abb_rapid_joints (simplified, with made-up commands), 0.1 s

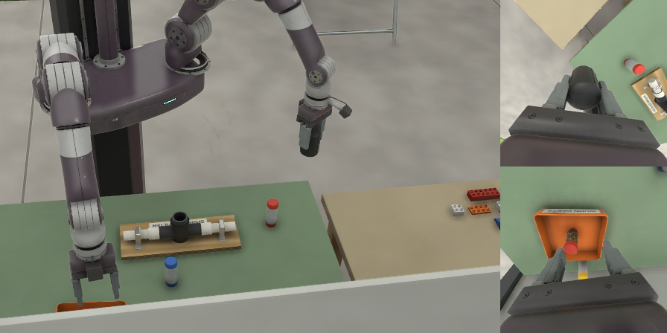R joints 20 48 21 75 1 26 -1, 533 -354 126, 16 -5 -99, 33 94 1, 70. L joints 25 26 29 90 0 36 166, 425 359 202, -1 0 -100, 19 -98 0, 50. Torso joints 816. Base. Camera 1490 -720 1353, -59 48 -64, 59 80 6
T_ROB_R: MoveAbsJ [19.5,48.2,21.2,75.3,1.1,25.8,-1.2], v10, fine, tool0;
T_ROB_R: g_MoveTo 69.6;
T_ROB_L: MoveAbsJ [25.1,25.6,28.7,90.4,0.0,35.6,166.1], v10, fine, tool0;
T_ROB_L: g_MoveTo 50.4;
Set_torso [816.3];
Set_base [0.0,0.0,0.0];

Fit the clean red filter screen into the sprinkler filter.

T_ROB_R: MoveAbsJ [13.8,44.1,23.8,80.3,1.2,22.4,-1.3], v300, fine, tool0;
T_ROB_L: MoveAbsJ [25.0,25.6,28.7,90.4,-0.1,35.5,166.2], v10, fine, tool0;
T_ROB_L: g_MoveTo 40.7;
